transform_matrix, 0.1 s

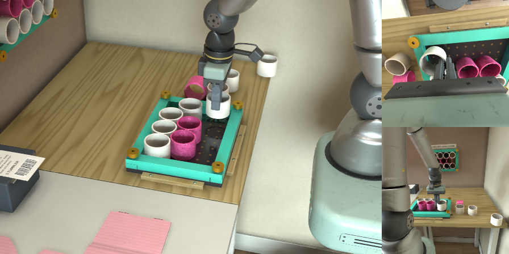R 385 -75 82, -1 0 -100, 0 100 0, 4. Camera 203 1015 747, 18 -81 -55, -97 -23 3
matrix: -1.000 0.000 -0.005 0.385 0.000 1.000 0.000 -0.075 0.005 0.000 -1.000 0.082; gripper: 0.004

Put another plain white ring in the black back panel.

matrix: -1.000 0.000 -0.004 0.385 0.000 1.000 -0.001 -0.075 0.004 -0.001 -1.000 0.075; gripper: 0.000
